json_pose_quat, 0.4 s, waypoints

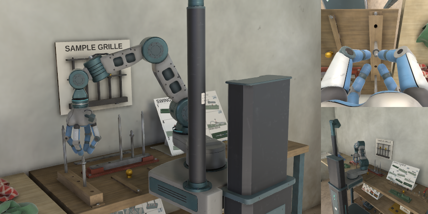R 397 297 182, 0 0 -100, 77 64 0, 29, tips 0 -24 158, 24 0 157, 0 24 157, -24 0 158. Base. Camera -860 964 600, 76 -63 -19, -64 -77 -2
{"arm": {"position": [0.397, 0.297, 0.182], "rotation": [0.001, 0.426, 0.905, -0.002], "gripper": 0.029, "thumb": [0.000, -0.024, 0.158], "index": [0.024, 0.000, 0.157], "middle": [0.000, 0.024, 0.157], "ring": [-0.024, 0.000, 0.158]}, "base": [0.000, 0.000, 0.000]}

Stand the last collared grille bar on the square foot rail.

{"arm": {"position": [0.393, 0.303, 0.155], "rotation": [0.000, 0.426, 0.905, 0.000], "middle": [0.000, 0.025, 0.157]}}
